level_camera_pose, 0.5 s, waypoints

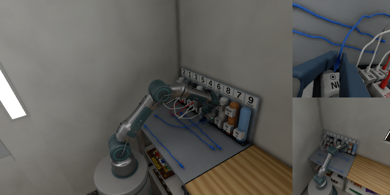R 309 800 1014, -13 91 39, -39 -41 82, 12. Base. Camera 867, -6 48 88, 99 13 0
R577700503487591539461459582012 B500500500

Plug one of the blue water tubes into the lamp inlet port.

R580700504487591539461459583010 B500499500
